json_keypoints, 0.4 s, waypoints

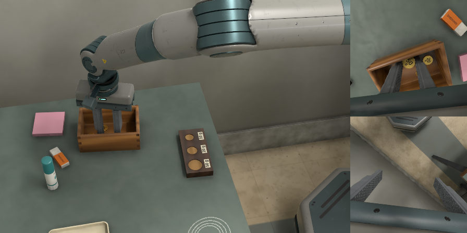R 515 86 219, 0 0 -100, 0 100 0, 128. L 550 691 21, 0 0 -100, 79 62 0, 31. Camera -227 1238 1057, 49 -49 -72, -70 -71 1
{"right": {"points": [515.2, 86.7, 338.9, 515.0, 12.4, 219.1, 514.9, 160.4, 218.8]}, "left": {"points": [549.7, 690.7, 141.3, 570.0, 706.9, 21.4, 530.1, 675.5, 21.2]}}

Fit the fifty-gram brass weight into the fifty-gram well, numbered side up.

{"right": {"points": [515.2, 86.3, 338.9, 515.1, 12.2, 218.9, 515.0, 160.2, 218.8]}, "left": {"points": [549.8, 690.7, 176.5, 567.5, 704.8, 56.5, 531.3, 676.2, 56.6]}}
